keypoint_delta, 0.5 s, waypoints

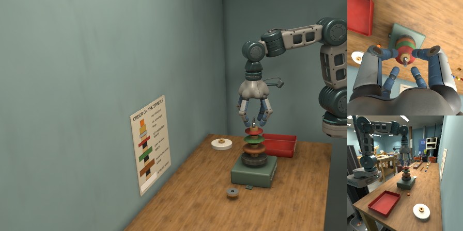R 264 484 1322, 0 100 1, -75 0 -66, 53, tips 0 -36 157, 36 0 158, 0 36 157, -36 0 158. Base. Camera 724, -3 32 95, 100 8 0

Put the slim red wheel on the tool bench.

R500522500497501497503501503t500506500i494500500m500494500r506500500 B500500500
